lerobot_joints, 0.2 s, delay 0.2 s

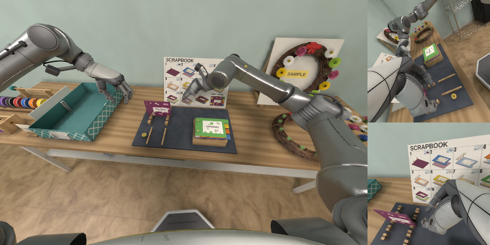R joints 61 49 -47 98 -116 60 -96, 665 -37 183, -2 67 -74, 97 -16 -18, 5, tips 16 35 134, 17 66 136, 7 47 80, -11 43 71. L joints 58 71 -34 114 115 -79 -32, 560 241 247, 0 0 -100, -3 100 0, 36, tips 14 -24 134, 25 -76 135, 7 -77 135, -11 -44 71. Torso joints 672. Base. Head -3 48. Camera 135 -3 569, 67 -3 -75, -5 -100 0
{"right_j1.pos": 60.9, "right_j2.pos": 49.1, "right_j3.pos": -46.6, "right_j4.pos": 98.0, "right_j5.pos": -116.4, "right_j6.pos": 60.2, "right_j7.pos": -96.0, "right_grip.pos": 5, "right_thumb_x.pos": 16.1, "right_thumb_y.pos": 35.2, "right_thumb_z.pos": 133.8, "right_index_x.pos": 16.9, "right_index_y.pos": 66.0, "right_index_z.pos": 135.6, "right_middle_x.pos": 7.0, "right_middle_y.pos": 47.5, "right_middle_z.pos": 79.8, "right_ring_x.pos": -10.5, "right_ring_y.pos": 43.3, "right_ring_z.pos": 71.1, "left_j1.pos": 58.2, "left_j2.pos": 70.6, "left_j3.pos": -33.7, "left_j4.pos": 113.6, "left_j5.pos": 115.0, "left_j6.pos": -79.1, "left_j7.pos": -32.2, "left_grip.pos": 35, "left_thumb_x.pos": 14.3, "left_thumb_y.pos": -24.5, "left_thumb_z.pos": 133.7, "left_index_x.pos": 25.2, "left_index_y.pos": -76.1, "left_index_z.pos": 135.2, "left_middle_x.pos": 6.5, "left_middle_y.pos": -76.9, "left_middle_z.pos": 135.0, "left_ring_x.pos": -10.6, "left_ring_y.pos": -43.6, "left_ring_z.pos": 71.3, "t1.pos": 672.0, "forward.pos": 0.0, "left.pos": 0.0, "turn_left.pos": 0.0, "pan.pos": -3.0, "tilt.pos": 48.0}

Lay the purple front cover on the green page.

{"right_j1.pos": 61.2, "right_j2.pos": 40.2, "right_j3.pos": -50.3, "right_j4.pos": 97.6, "right_j5.pos": -133.9, "right_j6.pos": 57.8, "right_j7.pos": -91.1, "right_grip.pos": 5, "right_thumb_x.pos": 16.0, "right_thumb_y.pos": 35.1, "right_thumb_z.pos": 133.8, "right_index_x.pos": 16.5, "right_index_y.pos": 65.7, "right_index_z.pos": 135.0, "right_middle_x.pos": 7.0, "right_middle_y.pos": 47.4, "right_middle_z.pos": 79.8, "right_ring_x.pos": -10.6, "right_ring_y.pos": 43.9, "right_ring_z.pos": 71.0, "left_j1.pos": 58.0, "left_j2.pos": 70.6, "left_j3.pos": -33.6, "left_j4.pos": 113.7, "left_j5.pos": 114.9, "left_j6.pos": -79.0, "left_j7.pos": -32.2, "left_grip.pos": 35, "left_thumb_x.pos": 14.1, "left_thumb_y.pos": -24.9, "left_thumb_z.pos": 133.9, "left_index_x.pos": 25.2, "left_index_y.pos": -76.3, "left_index_z.pos": 135.2, "left_middle_x.pos": 6.5, "left_middle_y.pos": -77.1, "left_middle_z.pos": 135.0, "left_ring_x.pos": -10.6, "left_ring_y.pos": -43.6, "left_ring_z.pos": 71.9, "t1.pos": 672.7, "forward.pos": 0.0, "left.pos": 0.0, "turn_left.pos": 0.0, "pan.pos": -3.0, "tilt.pos": 48.0}
